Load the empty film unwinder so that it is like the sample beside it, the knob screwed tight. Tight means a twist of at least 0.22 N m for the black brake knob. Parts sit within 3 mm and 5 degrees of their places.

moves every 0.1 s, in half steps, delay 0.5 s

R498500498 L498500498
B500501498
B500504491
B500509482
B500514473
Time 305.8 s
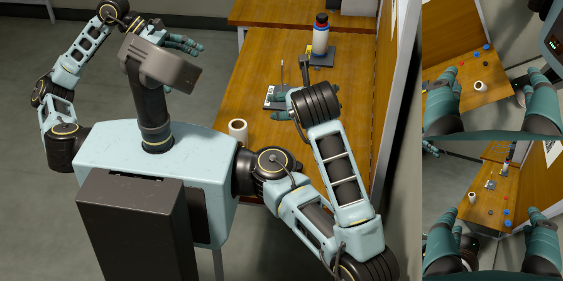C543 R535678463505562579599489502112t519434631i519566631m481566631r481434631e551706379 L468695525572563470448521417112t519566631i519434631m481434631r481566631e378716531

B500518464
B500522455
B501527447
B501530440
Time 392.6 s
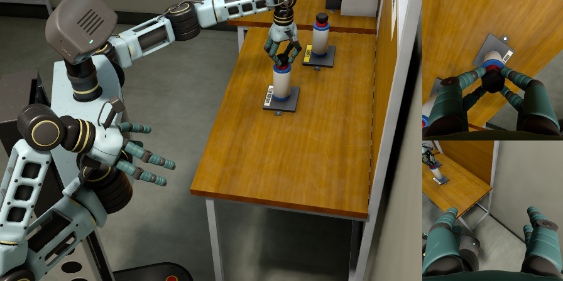C543 R458677431574562528543489410112t519434631i519566631m481566631r481434631e389706381 L540747604500600500405500470023t519520630i519481631m481482630r481519630e465702594

L498498500500456500500
L498498500500412500500r500499499
L498498500500378500500
L498498500500360500500
L498500500500354500500m500501500
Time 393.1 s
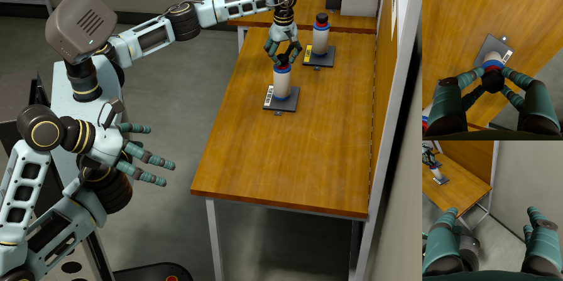C543 R458678430574562528543489410112t519434631i519566631m481566631r481434631e389706381 L540747604500600500404500472026t519521630i519479630m481479630r481521630e465702593

L498500500500352498500
L498500498500350498500
L498498500500350498500
L498498500500350500500
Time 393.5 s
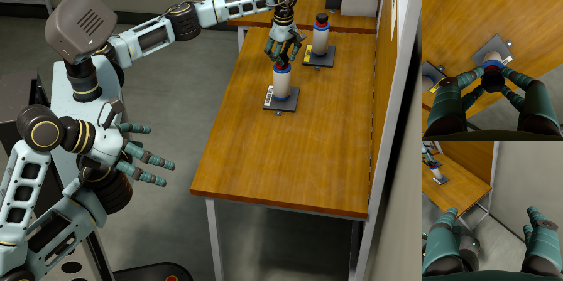C543 R458678430574562528543489410112t519434631i519566631m481566631r481434631e389706381 L540747604500600500425500434026t519521630i519479630m481479630r481521630e465702593

L498498500500352500500m500502499
L498498498500352500500
L496498499502352500500r500500501
L496498499500350500500
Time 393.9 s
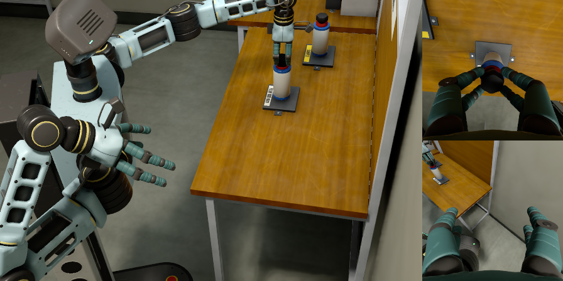C543 R458678430574562528543489410112t519434631i519566631m481566631r481434631e389706381 L540747604500600500494500400026t519521630i519479630m481478630r481521629e465702593

L498498500500350500500m500502499
L498500498500350500500
L498500498500352500500m500501500
L498500500500352500500
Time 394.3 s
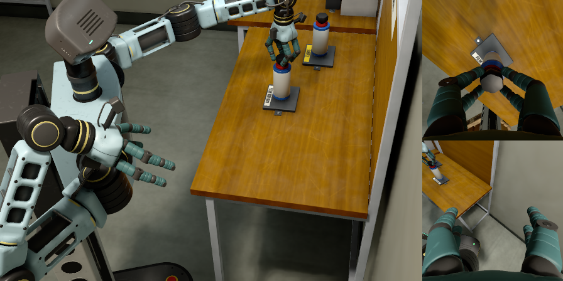C543 R458678430574562528543489410112t519434631i519566631m481566631r481434631e389706381 L540747604500600500567500426026t519521630i519479630m481478630r481521629e465702593

L498498500500350500500e504512497
L498498500500350500500
L498498500500350500500
L498500500500352500500m500499500
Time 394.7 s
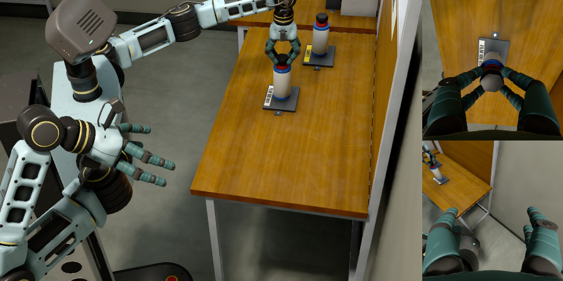C543 R458678430574562528543489410112t519434631i519566631m481566631r481434631e389706381 L540747604500600500600500496026t519521630i519478631m481480629r481521630e465703593

L496500499500352500500
L498500498500352500500
L496498499500350500500
L498498498500350500500
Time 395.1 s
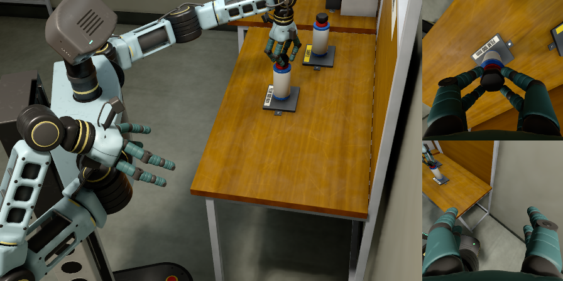C543 R458678430574562528543489410112t519434631i519566631m481566631r481434631e389706381 L540747604500600500573500569026t519521630i519478631m481480629r481521630e465704593

L498498498500356500500t500503501i500504501m500503502r500497501
L498500500500388500500m500507502
L498500500500428500500m500504501r500502500
L496500499500464500500i500505500m500504500r500502500
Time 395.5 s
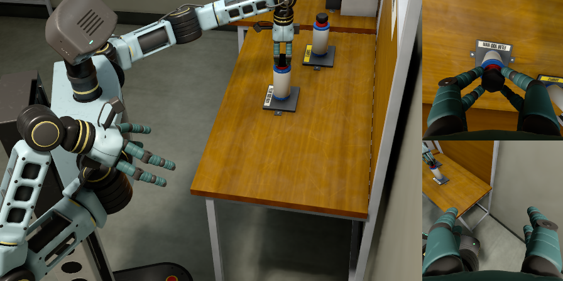C543 R458678430574562528543489410112t519434631i519566631m481566631r481434631e389706381 L540747604500600500502500600027t519521630i519478631m481479630r481521630e465705593

Lt500496499i500507498m500506498r500493498
L496500499500494500500t500488496i500518492m500518492r500479492
Lt500481493i500528485m500528485r500469486
Lt500482493i500529484m500530484r500468484
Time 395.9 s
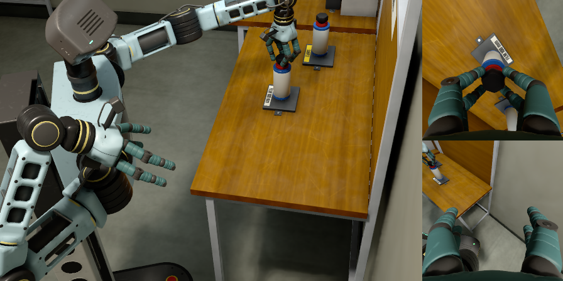C543 R458678430574562528543489410112t519434631i519566631m481566631r481434631e389706381 L540747604500600500436500577026t519524631i519481631m481482631r481520631e465705593

Lt500490497i500521490m500521490r500476490
Li500520491m500520491r500478491
hold
L496498499500524500500t499489496i500523489m500523489r500474488
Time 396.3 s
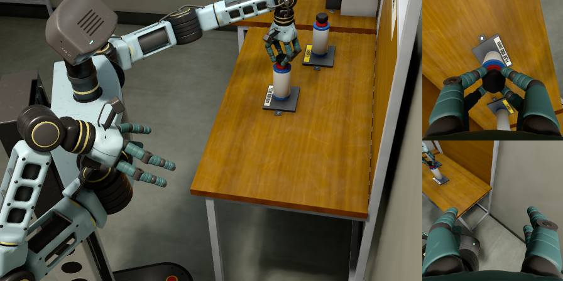C543 R459678430574562528543489410112t519434631i519566631m481566631r481434631e389706381 L540747604500600500428500570019t519519629i519485630m481485630r481519631e465705593

L496498499500566500500t499487495i500526487m500525487r500471486
L496498499500608500500t499485494i500528485m500528485r500469484
L496498499500634500500t499490497i500521490m500521490r500476490
L498496500500644500500t499489496i500523489m500523489r500475488
L498496502500648500500t499487495i500525487m500525487r500472486
